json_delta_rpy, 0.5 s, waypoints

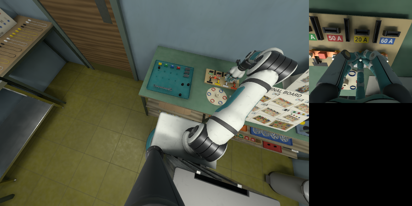R 678 -273 47, 0 0 -100, -78 -62 0, 9, tips 0 -13 146, 12 -4 147, 7 10 146, -7 10 146, -11 -4 147. Base. Camera -3 201 818, 35 10 -93, 28 -96 0

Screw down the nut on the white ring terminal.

{"arm": {"position": {"x": -0.6, "y": 0.5, "z": -0.9}, "rotation": {"roll": 0.0, "pitch": 0.1, "yaw": -47.2}, "grip": 0.03, "thumb": {"thumb_x": 0.0, "thumb_y": 2.5, "thumb_z": -1.2}, "index": {"index_x": -5.0, "index_y": 2.9, "index_z": -3.0}, "middle": {"middle_x": -1.6, "middle_y": -2.7, "middle_z": -1.2}, "ring": {"ring_x": 1.6, "ring_y": -2.2, "ring_z": -1.4}, "little": {"little_x": 2.1, "little_y": 0.9, "little_z": -2.0}}, "base": {"forward": 0.0, "left": 0.1, "turn_left": 0.0}}
